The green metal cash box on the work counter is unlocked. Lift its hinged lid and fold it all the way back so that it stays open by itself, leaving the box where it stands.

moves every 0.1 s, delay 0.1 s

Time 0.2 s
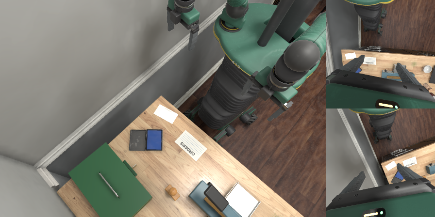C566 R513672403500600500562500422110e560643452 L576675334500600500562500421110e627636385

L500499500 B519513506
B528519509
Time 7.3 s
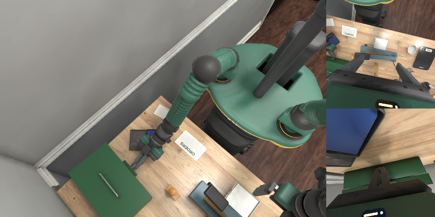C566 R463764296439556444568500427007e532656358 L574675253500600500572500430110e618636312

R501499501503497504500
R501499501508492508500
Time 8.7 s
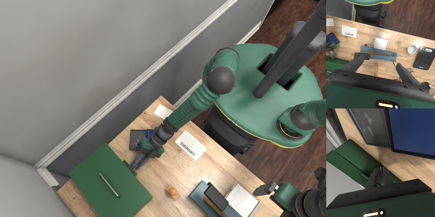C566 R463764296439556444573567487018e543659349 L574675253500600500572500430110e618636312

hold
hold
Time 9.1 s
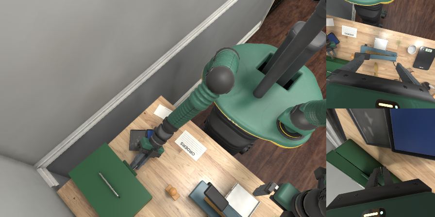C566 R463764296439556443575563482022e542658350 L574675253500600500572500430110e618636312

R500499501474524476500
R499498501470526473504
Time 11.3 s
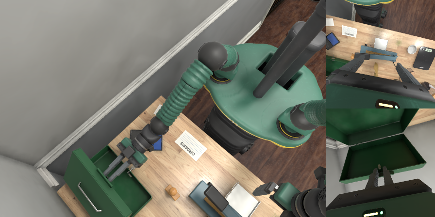C566 R442714277429521433568500427018e535649364 L574675253500600500572500430110e618636312

R487490489498500503500
R492493493498500502500
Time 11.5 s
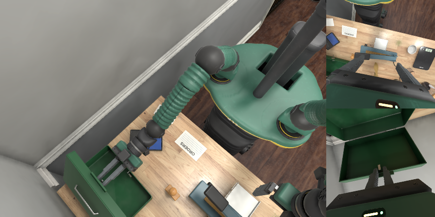C566 R439711274428518433568500427018e533651363 L574675253500600500572500430110e618636312

R497496498
R499498500
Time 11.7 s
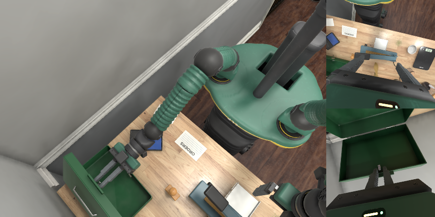C566 R438711273428517433568500427018e533652362 L574675253500600500572500430110e618636312

hold
R500499501500500500490
hold
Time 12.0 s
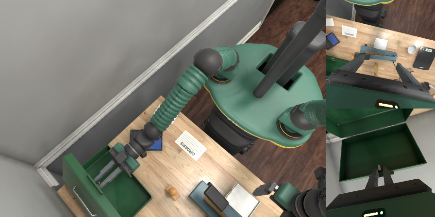C566 R438711273428517433568500427018e532652362 L574675253500600500572500430110e618636312

hold
hold
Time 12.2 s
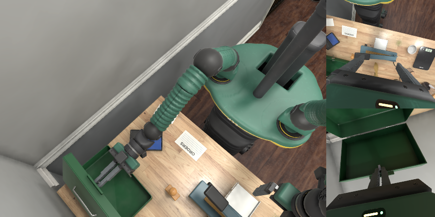C566 R437711273428517433568500427007e532652362 L574675253500600500572500430110e618636312

R501499500500500500497
hold
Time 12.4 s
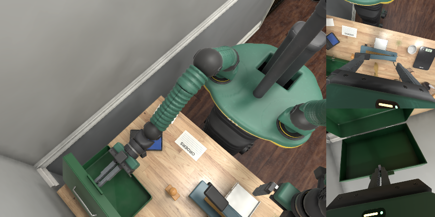C566 R437711273428517433568500427007e532652362 L574675254500600500572500430110e618636312

hold
R498496498500500500507
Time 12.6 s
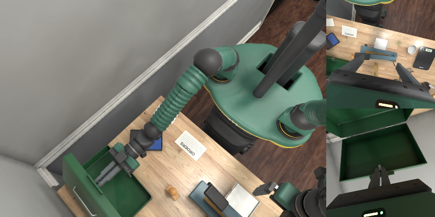C566 R437711273428517433568500427007e532652362 L574675254500600500572500430110e618636312

R494494494
R489490489
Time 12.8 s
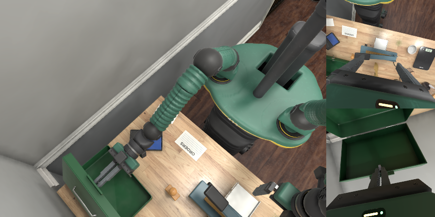C566 R436710272428518433568500427008e532653362 L574675254500600500572500430110e618636312

R485489485
R480489481
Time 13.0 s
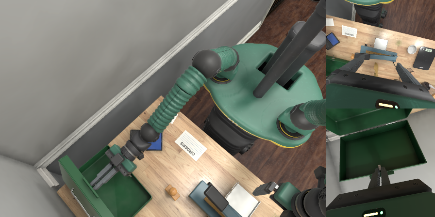C566 R433708269428518433568500427007e531654360 L574675254500600500572500430110e618636312

R478490478
R477492477
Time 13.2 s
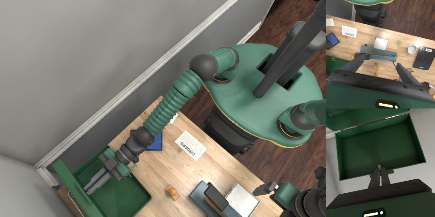C566 R428706264428518433568500427008e528658358 L574675254500600500572500430110e618636312

R478495477
R480497480
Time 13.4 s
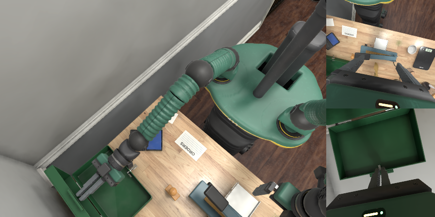C566 R423705259428518433568500427008e525664356 L574675254500600500572500430110e618636312

R484499483
R489500488
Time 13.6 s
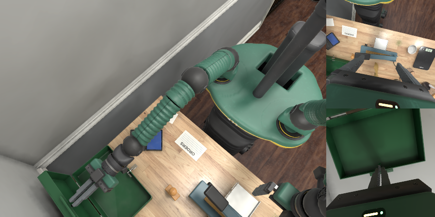C566 R419705255428518433568500427007e522670353 L574675253500600500572500430110e618636312

R495500493
R499499497
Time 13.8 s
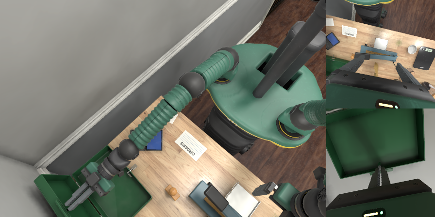C566 R417705254428517433568500427008e521673352 L574675253500600500572500430110e618636312

hold
hold
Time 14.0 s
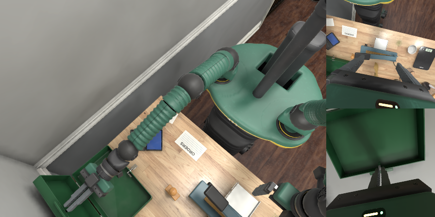C566 R416705253428517433568500427007e521674352 L574675254500600500572500430110e618636312

hold
R503499500500500501510
R503499500500500501507
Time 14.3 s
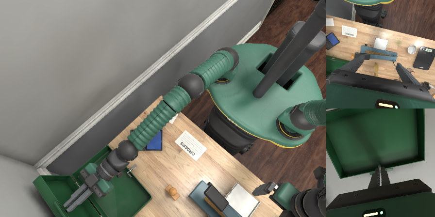C566 R416705253428517433568500427008e521674352 L574675254500600500572500430110e618636312

R503499500500499500500
hold
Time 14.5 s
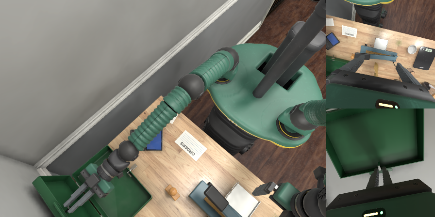C566 R417706253428517432569500427014e521674352 L574675253500600500572500430110e618636312

R503498505500500500540
R508498510501500500540
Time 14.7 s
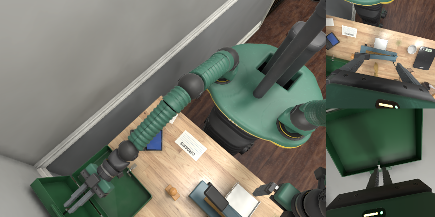C566 R417706253428517432569500427017e521673352 L574675253500600500572500430110e618636312

R518496518501500499540
R529494528502500497540
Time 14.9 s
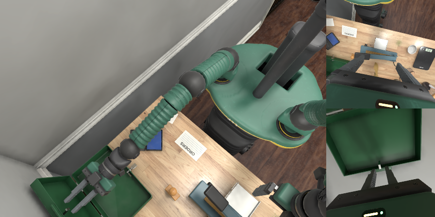C566 R420705256428518433569501427046e523667354 L574675253500600500572500430110e618636312

R537490535503500496540
R540487538504500496540
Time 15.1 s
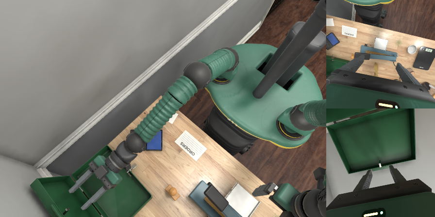C566 R428704263429521433569500427075e528657359 L574675253500600500572500430110e618636312

R536486535503501496535
R529486529503501497500
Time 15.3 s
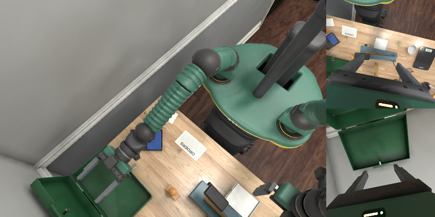C566 R436701271429525434569500427104e534649365 L574675254500600500572500430110e618636312

R519489518502500498500
R508495509
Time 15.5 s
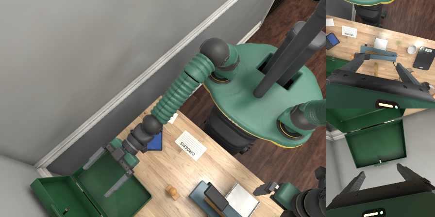C566 R440699275430526434569500427110e538644369 L574675254500600500572500430110e618636312

hold
hold
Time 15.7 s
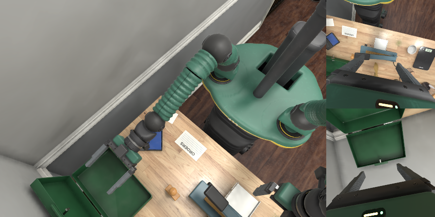C566 R441699276430527434569500427110e538644369 L574675253500600500572500430110e618636312

R500498501
hold
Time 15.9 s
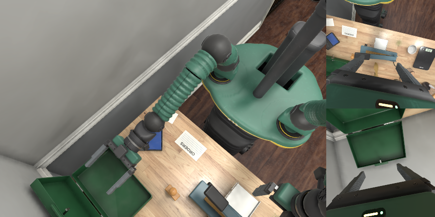C566 R440699275430527434569500427110e538644369 L574675253500600500572500430110e618636312

hold
R502497502
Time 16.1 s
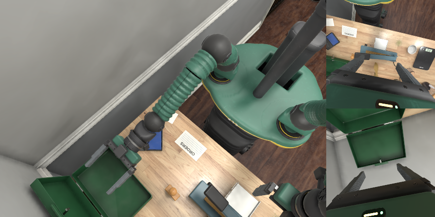C566 R441699276430527434569500427110e539644369 L574675253500600500572500430110e618636312

hold
hold
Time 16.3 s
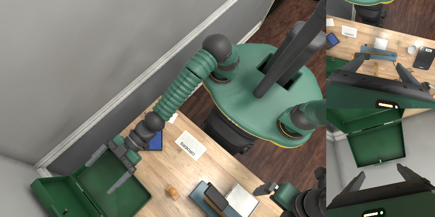C566 R441698276430527434569500427110e539644370 L574675253500600500572500430110e618636312

hold
hold
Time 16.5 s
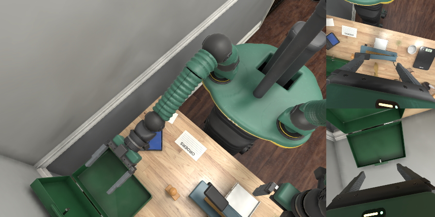C566 R441698276430527434569500427110e539644369 L574675253500600500572500430110e618636312

hold
hold
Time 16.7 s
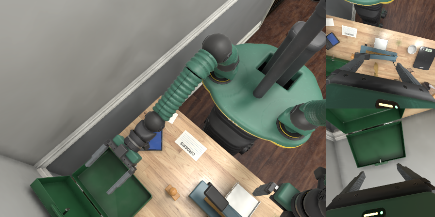C566 R441698276430527434569500427110e539644369 L574675253500600500572500430110e618636312

hold
hold
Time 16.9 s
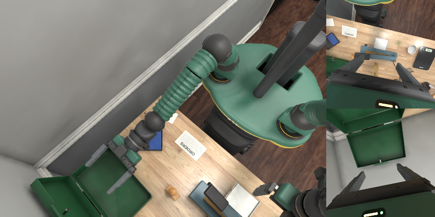C566 R441698276430527434569500427110e539644369 L574675253500600500572500430110e618636312

hold
hold
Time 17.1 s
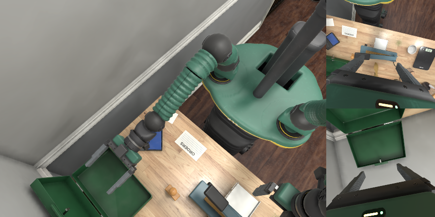C566 R441698276430527434569500427110e539644369 L574675253500600500572500430110e618636312

done
